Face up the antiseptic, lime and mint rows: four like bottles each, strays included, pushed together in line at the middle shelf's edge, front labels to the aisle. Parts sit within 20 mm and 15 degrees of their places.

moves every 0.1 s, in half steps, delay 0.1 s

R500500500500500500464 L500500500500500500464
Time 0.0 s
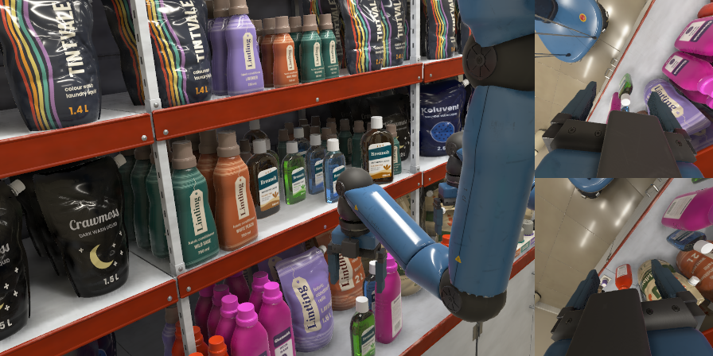C516 R616636550500600500400500502094e657597484 L538637489500600502413499549094e572603421

R498494500502506502500 L498492502502506502500
R494486502506518504500 L494482508506516506500
R490480504508526506500 L490474510508526510500
R488476504510530506500 L488470512508530512500
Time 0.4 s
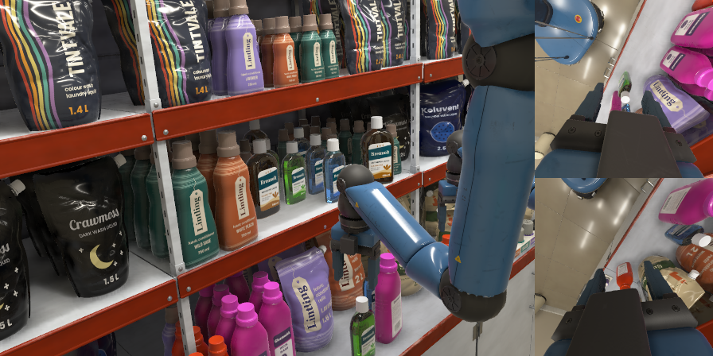C516 R615635551498600503401497511063e657597483 L537634490497600505418495556062e572603421

R486474504510532508500 L488468514508532514500
R486472504510532508500 L488466514508532514500
R486472506510532510500 L488464514508532514500
R486472506510532510500 L486464514506532514500
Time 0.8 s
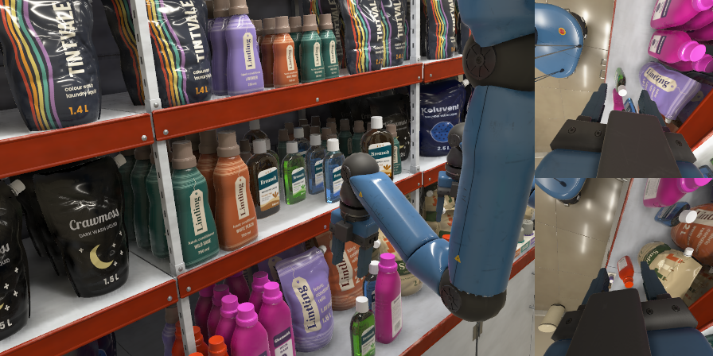C516 R612629552493599512407489534058e657598482 L534627493488599512435483574058e572603421

R486470504508532512500 L488464514506530516500
R486470504508532512500 L488462514506530516500
R486470504508530512500 L488462514505530518500
R486468502506530514500 L488460514505530518500
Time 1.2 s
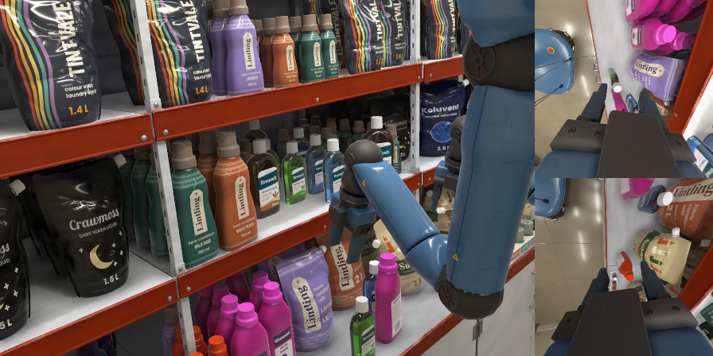C516 R609622553488597521420478555058e657598481 L531618497480596521457473586058e572603422

R486468502506530516500 L488460514503530518500
R486468502506530516500 L490458516503530518500
R486468502506530516500 L490456516503528520500
R484466502506530516500 L488456514501528522500
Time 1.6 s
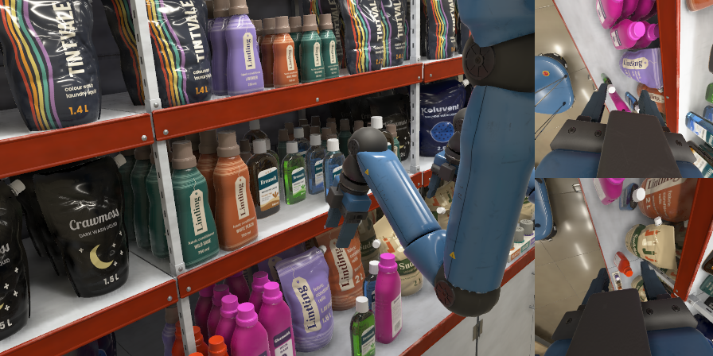C516 R606615553483594529438467571058e657598480 L529609500472592529483465592058e571603424

R484466502503530518500 L490454514501528522500
R484466502503530518500 L490454514501528522500
R484466502503528518500 L490452514501528522500
R484464500501528520500 L490452514501526522500
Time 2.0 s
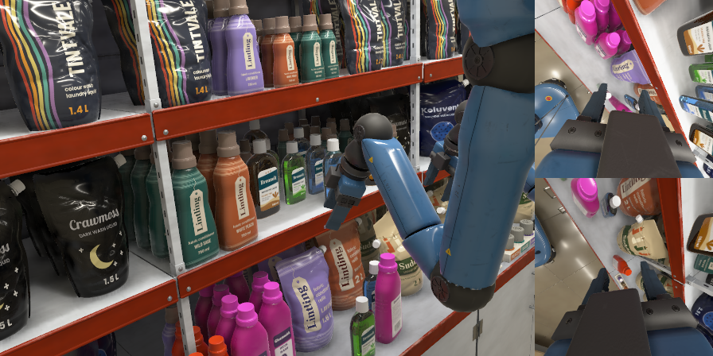C516 R602607554478590536461457582058e656598479 L526599503464586537510464593058e570602426

R484462500501528522500 L490450514501526524500
R484462500501526522500 L492448514499526526500
R484462500501526522500 L492446514499524526500
R484462500501526522500 L492446512499522526500
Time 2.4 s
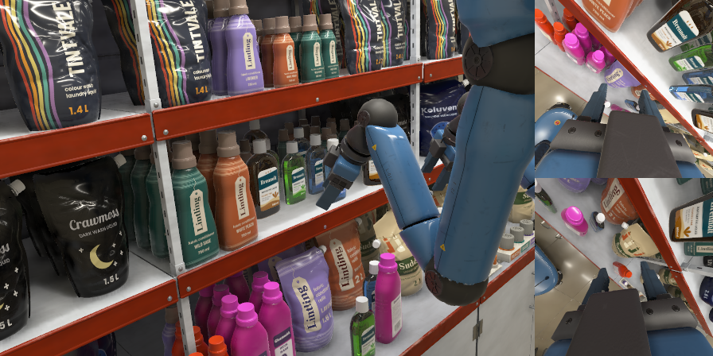C516 R598599553471586543487452587058e655598479 L524587506457578545535468588058e569602430

R484462498499526522500 L492446512499522526500
R482460497499526524500 L492444512499522526500
R482460497499524526500 L492444512499522528500
R484460498499524526500 L494442510497522530500
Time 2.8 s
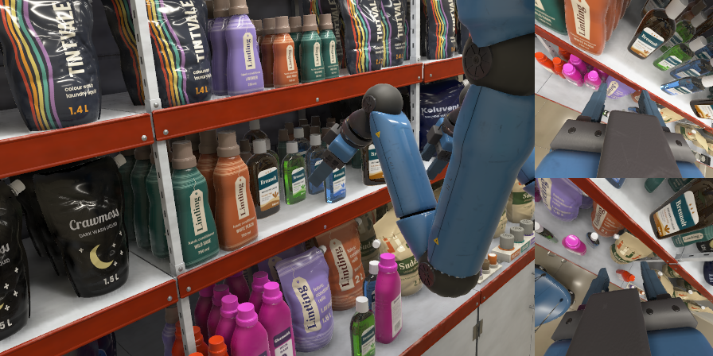C516 R595590553466580549514452587058e654597480 L522575509451569553555478580058e568600435

R484460496497522526500 L494440510497520530500
R484458494497522526500 L496438510497518530500
R482458495497522526500 L496446508497516526500
R482456495495522526500 L496458506499512520500
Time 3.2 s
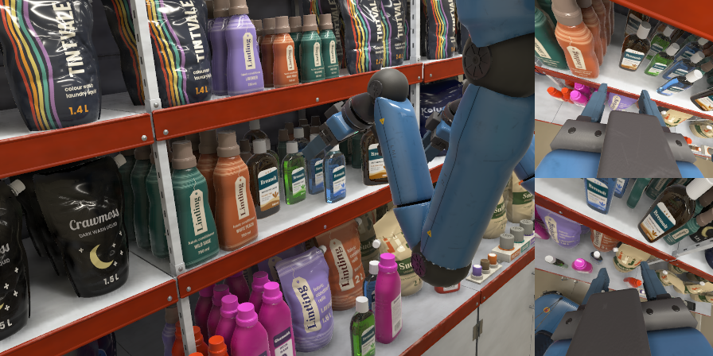C516 R591581552459573555538459583058e652597480 L521562511445558560570494571058e566598440

R482456493495520528500 L498474504500506512500
R484456494495520528500
R484456494495518528500 L500498498
R484456492495518530500 L500500498500500500500
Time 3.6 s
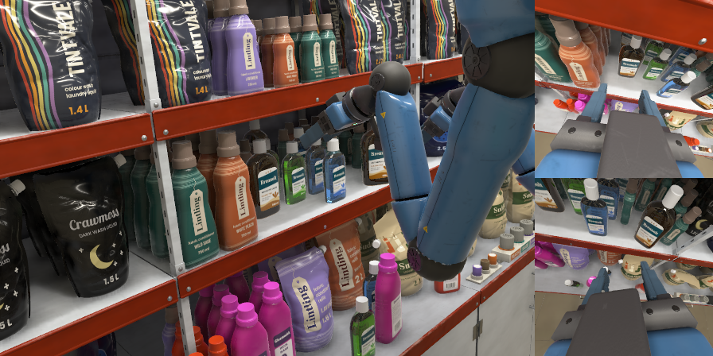C516 R587571551454566559559473576058e649596481 L520557512443554562573500568058e565597443

R484454490493518530500
R482454491493516530500
R484458492493514528500
R488466492493512522500
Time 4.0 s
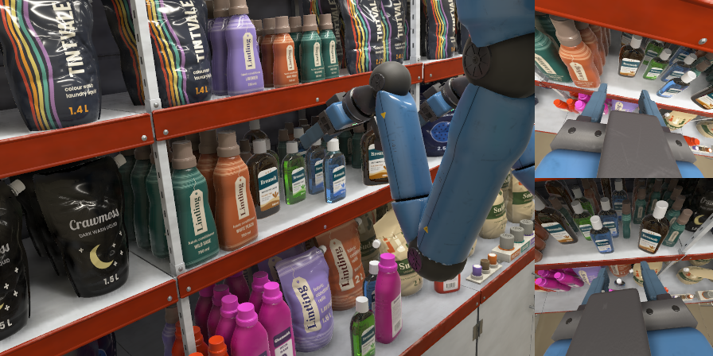C516 R583561549447558563572492568058e646594482 L520557512443554562573500568058e565597443

R492478496496508514500
hold
R500498500
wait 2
R486506506502500502500
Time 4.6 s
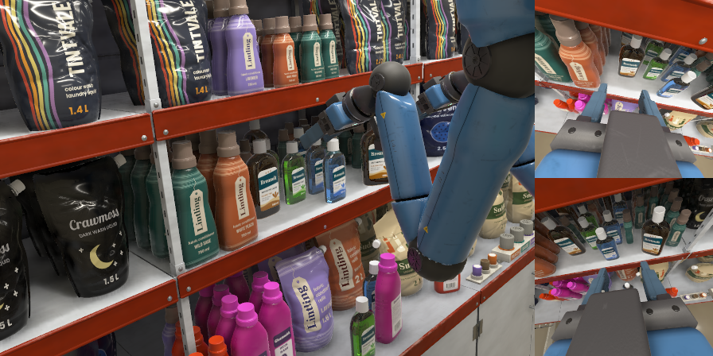C516 R582557548446555564576500565058e644594483 L520557512443554562573500568058e565597443

R470516511
R447526520502500502500
R429534530504498504500
R419540532506498504500
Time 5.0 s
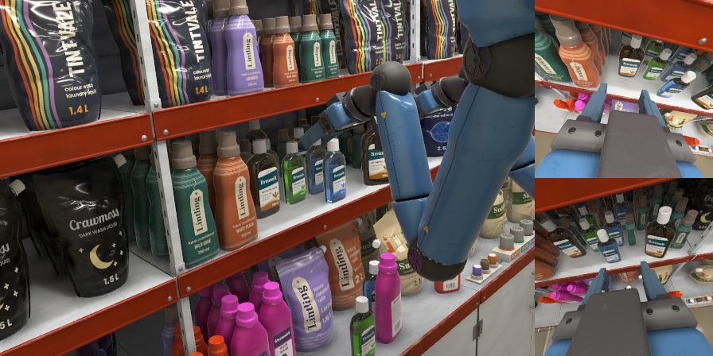C516 R575561551445553564576500565058e644593482 L521557512443554562573500568058e565597443

R415540533506500504500
R417538531506500504500
R425536530506500504500
R443526522504498504500
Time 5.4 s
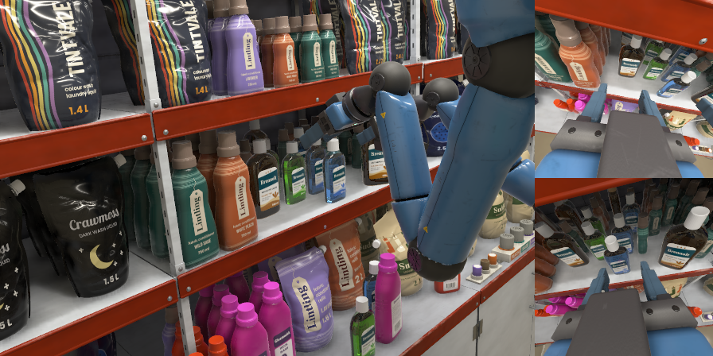C516 R557570559443549566576500565058e639592482 L520557512443554562573500568058e565597443

R466516513
R482508507502500502500
hold
hold
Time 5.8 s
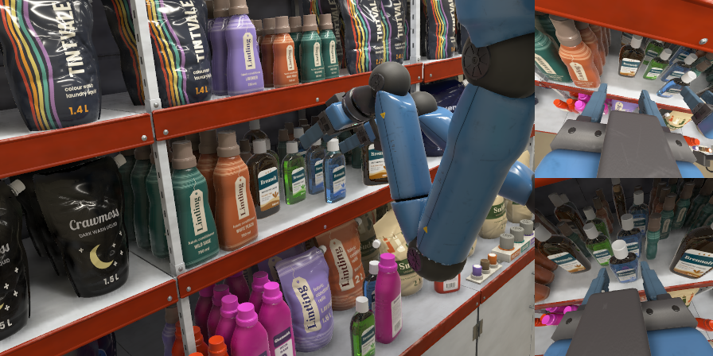C516 R548574562442547567576500566058e636590483 L520557512443554562573500568058e565597443

R500500498
hold
hold
R492500510
R481502519
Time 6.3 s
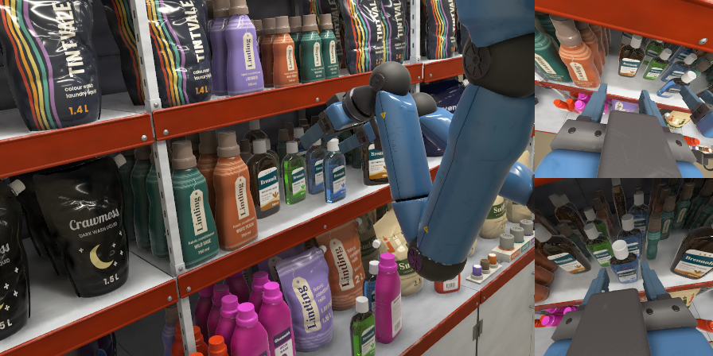C516 R548574562442547567576500566058e636590483 L520557512443554562573500568058e565597443

R473502529
R467500537
R467500537
R473500531498500500462
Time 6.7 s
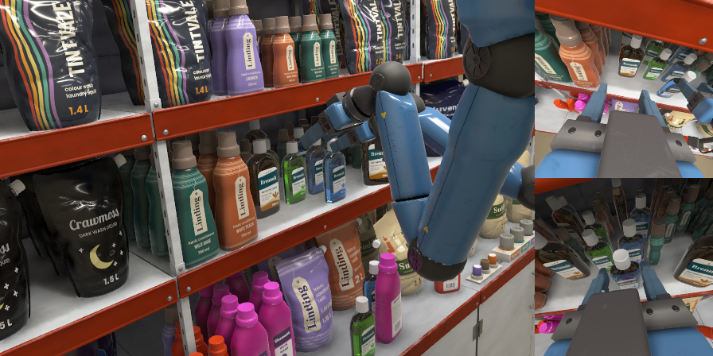C516 R542575569442547567576500566058e632586487 L520557512443554562573500568058e565597443

R479498523
R488498516
R494498506
hold
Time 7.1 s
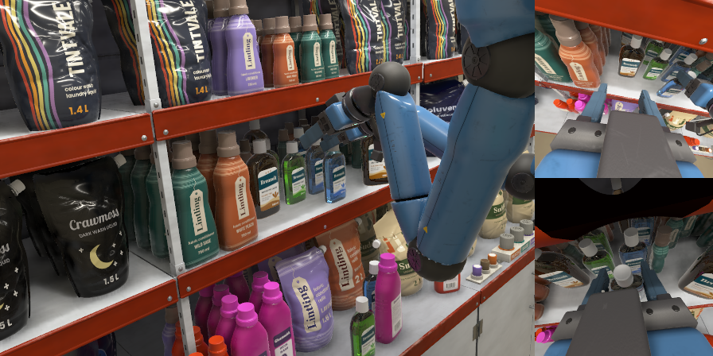C516 R537575574442547566576500565054e628581491 L520557512443554562573500568058e565597443

hold
R502500500500500500490
R502500500500500500490
R500500500500500500490
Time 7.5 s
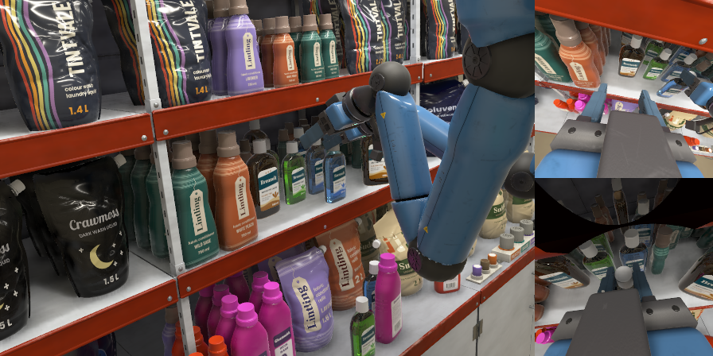C516 R537575575442547567576500566031e628581491 L520557512443554562573500568058e565597443

R500496500
R500490500
R500484500
R500482498
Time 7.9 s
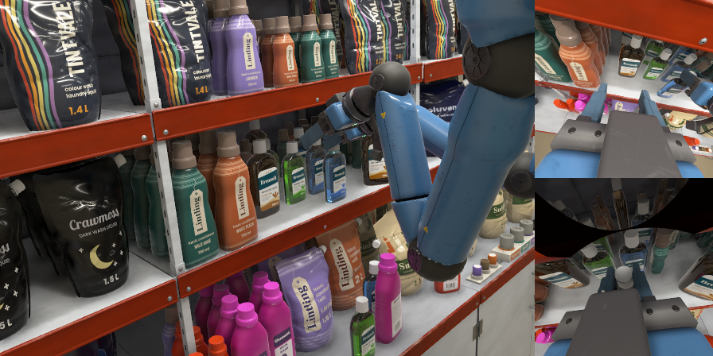C516 R537574575442547566576500566031e628581491 L520557512443555562573500568058e565597443

R502486498
hold
hold
hold
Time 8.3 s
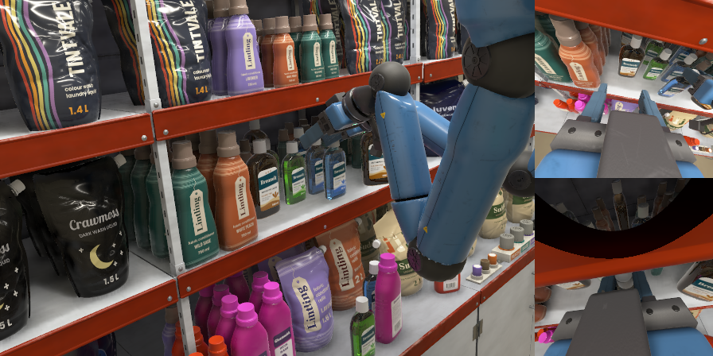C516 R537572575442547566576500566031e627580492 L520557512443555562573500568058e565597443

R502492514502502502500
R501490530
R495494548502504500500
R490500556
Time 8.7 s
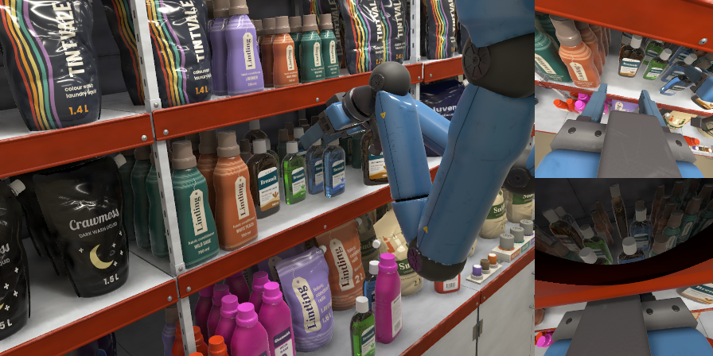C516 R537571578442546567576500565031e627579493 L520557512443554562573500568058e565597443

R489504544500504500500
R491508526
R496512510
R500514500500500500526
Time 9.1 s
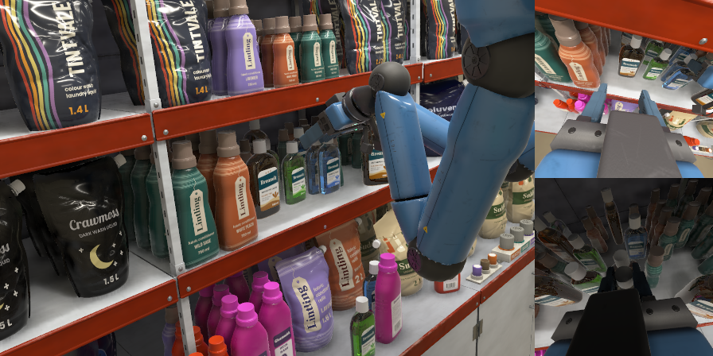C516 R534573588445547569578500563031e624573498 L520557512443555562573500568058e565597443

R502510498
hold
hold
hold
